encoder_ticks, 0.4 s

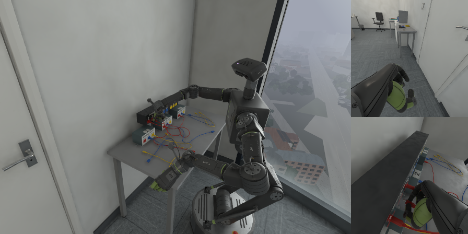R joints 88 17 -107 58 -112 92 -16, 637 -229 886, 41 -1 -91, -35 -92 -15, 1, tips 19 35 106, 19 55 108, 6 46 62, -10 43 55, -22 42 50. L joints 46 85 -67 122 20 -63 144, 477 427 912, 60 -22 -77, -34 -94 0, 12, tips 17 -28 106, 18 -66 108, 7 -44 74, -10 -41 66, -21 -39 60. Torso joints 407. Base. Camera 310 1043 1609, 11 -88 -46, -99 -15 5
3051,2240,834,2704,768,3097,1865,1,19,35,106,19,55,108,6,46,62,-10,43,55,-22,42,50,2566,3012,1287,3435,2274,1328,3688,12,17,-28,106,18,-66,108,7,-44,74,-10,-41,66,-21,-39,60,407,0,0,2048

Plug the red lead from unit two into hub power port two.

3041,2212,845,2600,798,3084,1754,0,20,45,102,21,45,102,6,46,62,-10,43,56,-21,42,50,2567,3011,1287,3435,2275,1327,3687,12,17,-28,106,18,-66,108,7,-44,74,-10,-40,65,-21,-39,60,407,0,0,2048
